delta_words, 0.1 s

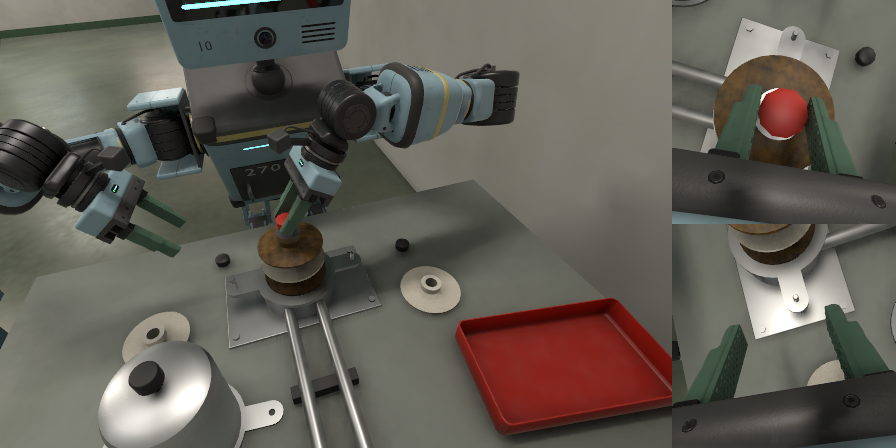R -283 362 408, 60 79 13, 20 0 -98, 62. L -106 371 444, -54 82 -21, -37 0 93, 35. Base. Camera 571, -3 65 76, 100 5 0

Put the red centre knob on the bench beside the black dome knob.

R right 0 L up 2 close 35 B500500500
